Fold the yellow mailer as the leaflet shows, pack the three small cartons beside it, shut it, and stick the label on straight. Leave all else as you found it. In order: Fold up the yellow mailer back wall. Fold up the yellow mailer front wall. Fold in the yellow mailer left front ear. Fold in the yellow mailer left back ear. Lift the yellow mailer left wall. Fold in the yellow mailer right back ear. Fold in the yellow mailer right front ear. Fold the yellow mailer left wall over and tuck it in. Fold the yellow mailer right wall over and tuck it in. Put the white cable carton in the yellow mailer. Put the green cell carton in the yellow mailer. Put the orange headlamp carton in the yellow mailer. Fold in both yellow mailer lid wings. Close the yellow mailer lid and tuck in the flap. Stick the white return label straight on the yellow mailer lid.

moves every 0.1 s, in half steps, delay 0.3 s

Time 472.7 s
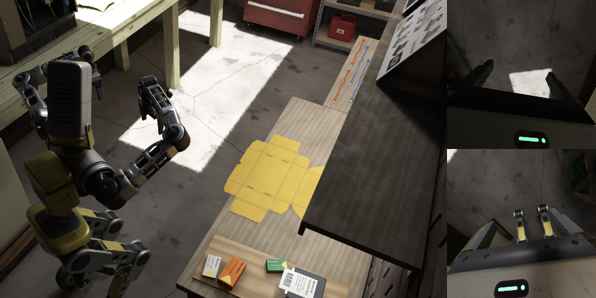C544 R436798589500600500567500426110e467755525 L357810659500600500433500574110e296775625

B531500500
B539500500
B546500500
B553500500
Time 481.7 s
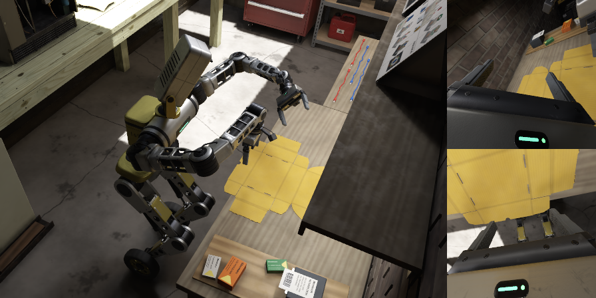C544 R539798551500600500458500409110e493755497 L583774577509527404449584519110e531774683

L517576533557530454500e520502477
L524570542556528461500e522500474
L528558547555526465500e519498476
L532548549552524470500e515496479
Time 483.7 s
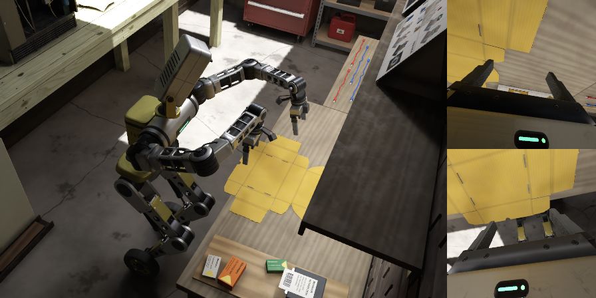C544 R540799551500600500458500409104e493755497 L600809609522597490542500591110e543773668

R552554399493500484463 L525540489500500500460
R551552400493500484500 L524540491500500500460
R551552400492500486472 L522536490
R551552400493500484500 L513522494
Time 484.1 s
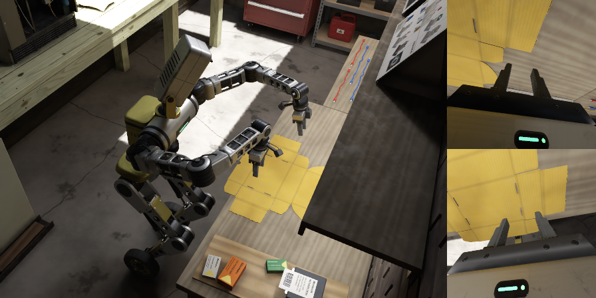C544 R550810531510599495458500409028e489762487 L605817607522597490542500591030e545775665

R547548407495500485500
R529530443496500491500
hold
hold
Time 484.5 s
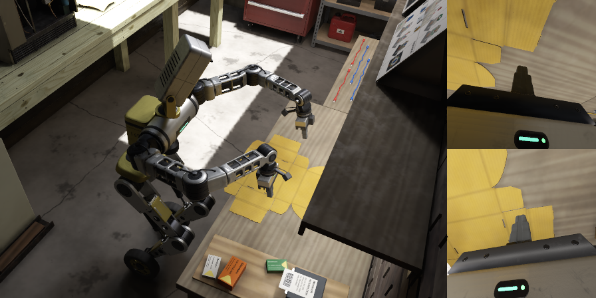C544 R561821509521597491458500409000e486769480 L608822605522597490542500591000e546777662

hold
hold
hold
hold
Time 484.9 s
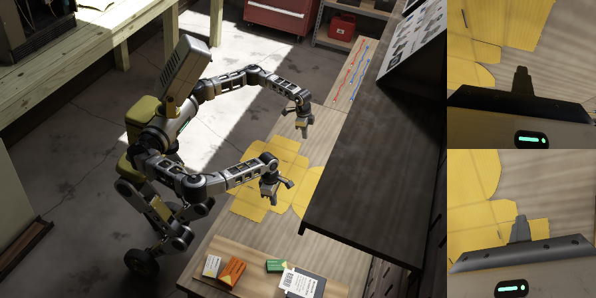C544 R562822507522597490458500409000e486770480 L608822605522597490542500591000e546777663

R500500500
R498504499 L501504498
R493522491500502500500 L499522490500502500500
R489542484500504500500 L498544480
R486552480500504500500 L496552475500504500500
R485552482 L496550475
R493538489500502500500e493512491 L497538485
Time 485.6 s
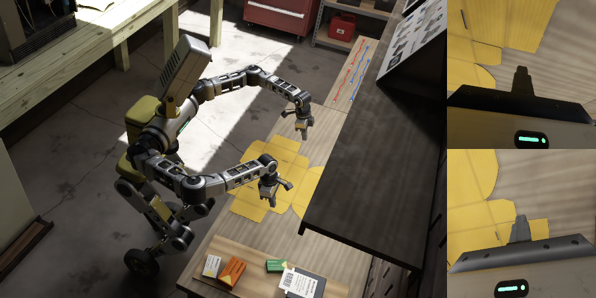C544 R561825505522597490457500410000e485771479 L608825604522597490542500591000e547778662

R498526496e500502500 L499526497
R500520500e502506501 L500520500
R500518500 L500520500
R500512500 L500512500
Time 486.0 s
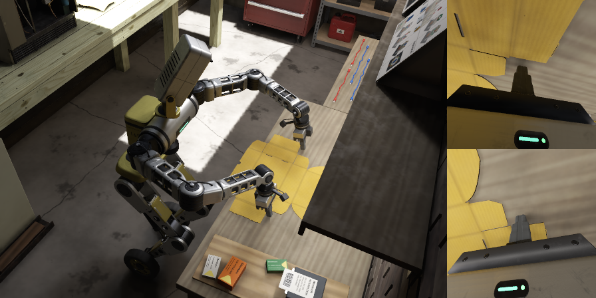C544 R559836502522597489455500410000e483775476 L608836600522597489544500590000e548782660

hold
hold
R495504501 L496504502
R491504504 L493502505
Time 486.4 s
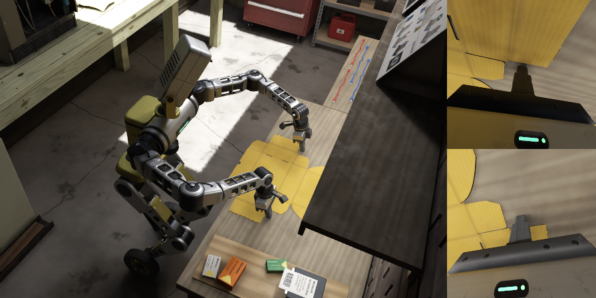C544 R559838502522597489455500410000e483776476 L607838600522597489544500590000e548783660

R488502505 L489502507
R485500503 L485500503
R468500488 L469500486
R448500470 L451500469
R440502460 L442500461
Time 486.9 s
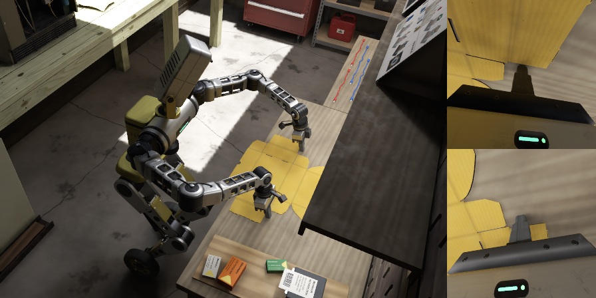C544 R558838503523597489456500410000e482776475 L606838600522597489544500590000e547783662

R440500460 L441500458
R440500460 L443500459500502500500
R445500463 L444500460e504490489
R460500474 L459500471
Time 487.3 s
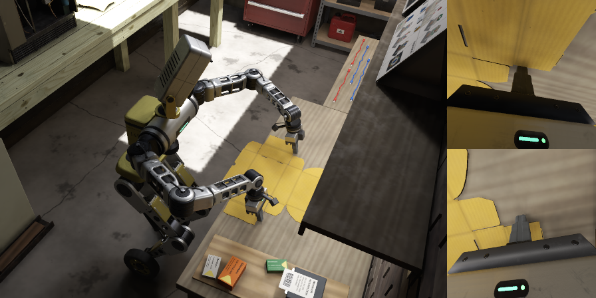C544 R547838497522597489456500410000e470776466 L595838594522597489544500590000e547783662

R474500485 L475500483
R486500492 L486500492
R492498493 L492498493
R500488496 L501486494
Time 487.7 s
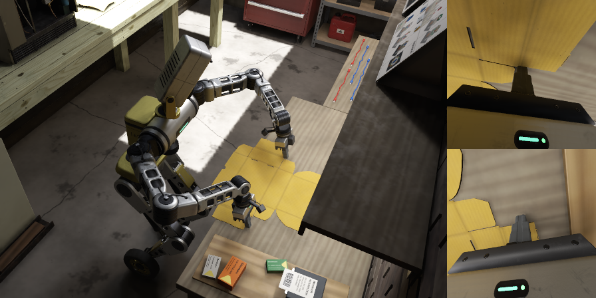C544 R537838490522597489455500410000e462776462 L585838587522597489544500590000e548782660

R506472497 L510472494
R504456505 L519454491
R500452521500500500523e506474506 L526446487498498503500
R493468556e517476510 L520464489492482518500
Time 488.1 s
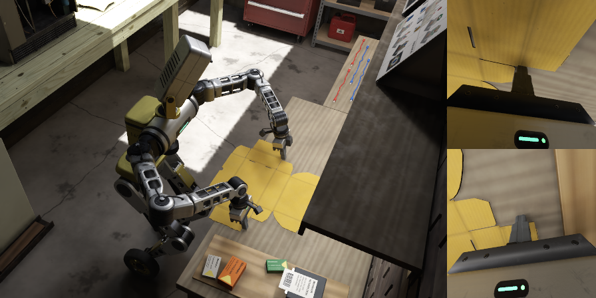C544 R535836488522597489456500410000e460775461 L584836585522597489544500590000e548780659

R487490590498502499537e534482517 L513488494486464531500
R485502605498502496500e544488524 L509502496482458538500
R482506605498500496520e550488529 L510502494481458540500
R481506607e558486539 L510502494482458538500
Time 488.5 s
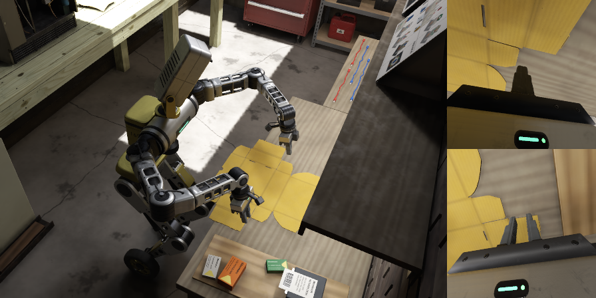C544 R535828494522597489455500410023e461771462 L588827583517598487539505592000e549778656

R483506608499500497520 L510502494482456538500
R484506606 L510504494482456538500
R484508606499500497520 L511504493482458538500
R482508605499500497500 L511506493481458540500
